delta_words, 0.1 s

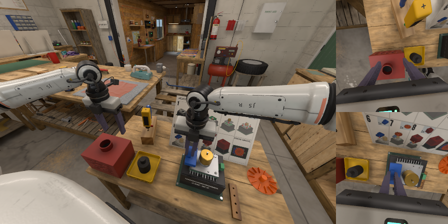R 90 415 267, 0 100 0, 96 0 -29, 13. L -246 375 356, 0 100 1, 97 0 -24, 80. Base. Camera 576, 0 61 79, 100 0 0

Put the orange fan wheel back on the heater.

R up 3 near 1 tipaway 0 close 13 L left 29 down 20 near 28 tipnear 1 cw 2 B500500500
